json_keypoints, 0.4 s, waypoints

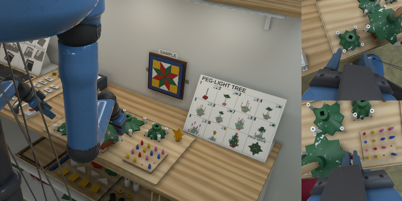R 440 -154 120, 40 -7 -91, -18 -98 0, 12. L 408 196 140, 45 -38 -81, -64 -77 0, 62. Base. Camera -604 -678 989, 80 30 -52, 37 -93 4
{"right": {"points": [391.6, -144.6, 229.9, 442.6, -138.0, 120.4, 436.8, -169.0, 120.4]}, "left": {"points": [353.8, 241.6, 237.1, 381.9, 164.3, 140.5, 434.6, 227.4, 140.3]}, "base": [0.0, 0.0, 0.000]}

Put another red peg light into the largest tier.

{"right": {"points": [392.5, -145.3, 230.5, 443.8, -131.6, 120.6, 436.2, -175.5, 120.7]}, "left": {"points": [354.1, 241.8, 237.2, 381.6, 164.4, 140.5, 434.8, 227.1, 140.4]}, "base": [-0.5, 0.0, 0.000]}
